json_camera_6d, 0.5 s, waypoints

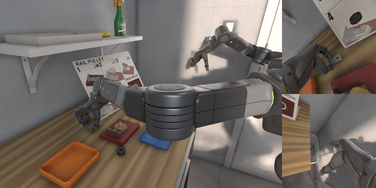R 364 -168 1006, 0 92 39, -52 -33 79, 96, tips 15 -12 123, 21 106 124, 4 106 125, -13 107 122, -28 104 102. L -209 135 688, 0 92 38, 89 18 -43, 22, tips 15 -29 123, 23 -66 125, 7 -66 125, -10 -43 56, -22 -42 51. Base. Camera 419, 0 -92 -39
{"right": {"position": [0.364, -0.168, 1.006], "rotation": [-0.856, 0.200, -0.477, -0.517, -0.333, 0.788], "gripper": 0.096, "thumb": [0.015, -0.012, 0.123], "index": [0.021, 0.106, 0.124], "middle": [0.004, 0.106, 0.125], "ring": [-0.013, 0.107, 0.122], "little": [-0.028, 0.104, 0.102]}, "left": {"position": [-0.209, 0.135, 0.688], "rotation": [0.464, -0.339, 0.818, 0.886, 0.181, -0.428], "gripper": 0.022, "thumb": [0.015, -0.029, 0.123], "index": [0.023, -0.066, 0.125], "middle": [0.007, -0.066, 0.125], "ring": [-0.010, -0.043, 0.056], "little": [-0.022, -0.042, 0.051]}, "base": [0.000, 0.000, 0.000]}

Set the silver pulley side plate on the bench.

{"right": {"position": [0.364, -0.168, 1.006], "rotation": [-0.856, 0.199, -0.478, -0.517, -0.333, 0.788], "gripper": 0.096, "thumb": [0.015, -0.012, 0.123], "index": [0.021, 0.106, 0.124], "middle": [0.004, 0.106, 0.125], "ring": [-0.013, 0.107, 0.122], "little": [-0.028, 0.104, 0.102]}, "left": {"position": [-0.208, 0.145, 0.693], "rotation": [0.465, -0.340, 0.818, 0.886, 0.186, -0.426], "gripper": 0.007, "thumb": [0.015, -0.038, 0.121], "index": [0.023, -0.062, 0.123], "middle": [0.006, -0.060, 0.122], "ring": [-0.010, -0.042, 0.056], "little": [-0.022, -0.042, 0.051]}, "base": [0.000, 0.000, 0.000]}
